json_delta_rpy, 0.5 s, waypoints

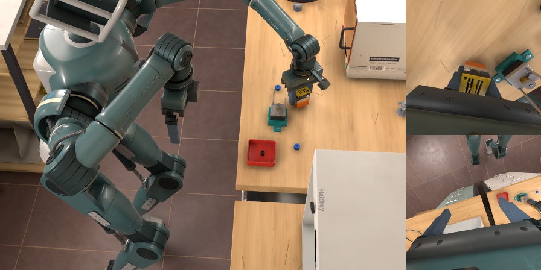R 320 -206 372, 0 0 -100, 0 100 0, 110. L 569 196 26, 0 0 -100, -81 -59 0, 42. Base. Camera 586 -1044 1448, -15 59 -79, 98 20 -4

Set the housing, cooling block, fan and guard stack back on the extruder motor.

{"right": {"position": {"x": -0.5, "y": -0.4, "z": 0.0}}, "left": {"position": {"x": -10.4, "y": -14.1, "z": 94.1}, "rotation": {"roll": -0.1, "pitch": 0.1, "yaw": -5.9}, "grip": 0.29}, "base": {"forward": 0.2, "left": -0.1, "turn_left": 0.0}}
